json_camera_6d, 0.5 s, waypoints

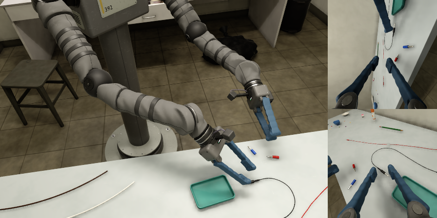R 251 194 755, 74 66 12, -49 65 -58, 36. L 352 81 809, 17 87 -46, 6 46 89, 24. Camera 740, -8 -70 -71
{"right": {"position": [0.251, 0.194, 0.755], "rotation": [0.466, -0.368, -0.805, -0.488, 0.651, -0.581], "gripper": 0.036}, "left": {"position": [0.352, 0.081, 0.809], "rotation": [-0.984, 0.174, -0.027, 0.057, 0.458, 0.887], "gripper": 0.024}}

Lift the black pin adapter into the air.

{"right": {"position": [0.266, 0.216, 0.766], "rotation": [0.466, -0.368, -0.805, -0.489, 0.651, -0.580], "gripper": 0.031}, "left": {"position": [0.352, 0.081, 0.808], "rotation": [-0.984, 0.175, -0.027, 0.057, 0.458, 0.887], "gripper": 0.024}}
